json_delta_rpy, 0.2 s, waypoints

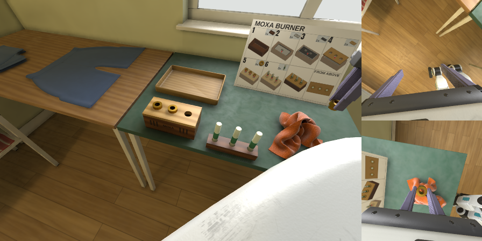R 219 -677 947, -3 3 -100, -66 75 4, 35. L 399 300 1013, 0 0 -100, 0 -100 0, 128. Base. Head -30 48. Camera 138 -39 1291, 58 -34 -74, -50 -87 0

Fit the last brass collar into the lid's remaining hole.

{"right": {"position": {"x": 27.0, "y": 44.2, "z": 2.0}, "rotation": {"roll": 1.4, "pitch": 0.4, "yaw": 0.0}, "grip": 0.21}, "left": {"position": {"x": 0.0, "y": -0.3, "z": 0.2}}, "base": {"forward": 0.2, "left": 0.1, "turn_left": 0.0}}
